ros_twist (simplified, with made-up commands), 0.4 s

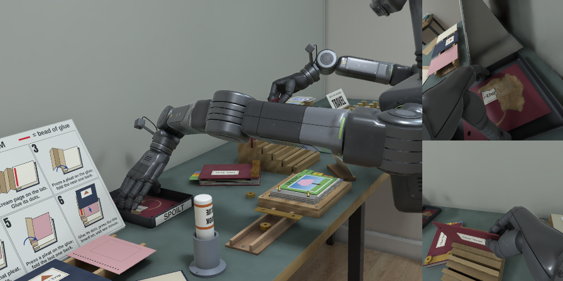R 587 -303 170, 3 71 -70, 100 0 4, 0, tips 16 40 123, 20 51 125, 4 52 126, -12 52 121, -28 49 110. L 702 229 19, 18 0 -98, 1 -100 0, 96, tips 15 23 116, 21 -117 117, 4 -117 118, -12 -118 114, -28 -114 95. Base. Camera -158 1082 495, 57 -78 -26, -82 -57 -6

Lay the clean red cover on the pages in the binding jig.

right_twist: {linear: {x: -0.003, y: -0.002, z: 0.063}, angular: {x: 0.00, y: 0.00, z: 0.00}}
right_gripper: {position: 0.000}
right_thumb: {thumb_x: 0.000, thumb_y: 0.000, thumb_z: 0.000}
right_index: {index_x: -0.001, index_y: 0.004, index_z: 0.001}
right_middle: {middle_x: 0.000, middle_y: 0.000, middle_z: 0.000}
right_ring: {ring_x: 0.000, ring_y: 0.000, ring_z: 0.000}
right_little: {little_x: 0.000, little_y: 0.000, little_z: 0.000}
left_twist: {linear: {x: 0.001, y: -0.002, z: 0.103}, angular: {x: 0.00, y: 0.00, z: 0.00}}
left_gripper: {position: 0.096}
left_thumb: {thumb_x: 0.002, thumb_y: 0.000, thumb_z: 0.004}
left_index: {index_x: 0.000, index_y: 0.000, index_z: 0.000}
left_middle: {middle_x: -0.002, middle_y: 0.002, middle_z: 0.002}
left_ring: {ring_x: 0.000, ring_y: 0.000, ring_z: 0.000}
left_little: {little_x: 0.000, little_y: 0.000, little_z: 0.000}
cmd_vel: {linear: {x: 0.000, y: 0.000}, angular: {z: 0.000}}
